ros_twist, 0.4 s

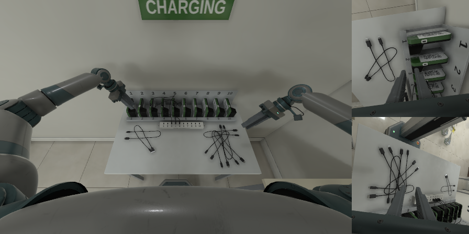R 456 -399 221, -15 55 -82, 0 83 56, 28. L 640 297 177, 1 -32 -95, 100 0 1, 24. Base. Head 0 56. Camera 126 -1 804, 56 0 -83, 0 -100 0

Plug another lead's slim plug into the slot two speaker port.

right_twist: {linear: {x: 0.000, y: -0.001, z: 0.000}, angular: {x: 0.00, y: 0.00, z: 0.00}}
right_gripper: {position: 0.028}
left_twist: {linear: {x: -0.141, y: 0.065, z: -0.105}, angular: {x: 1.18, y: 0.05, z: 0.03}}
left_gripper: {position: 0.024}
cmd_vel: {linear: {x: 0.000, y: 0.000}, angular: {z: 0.000}}
head: {pan: 0.00, tilt: 0.00}
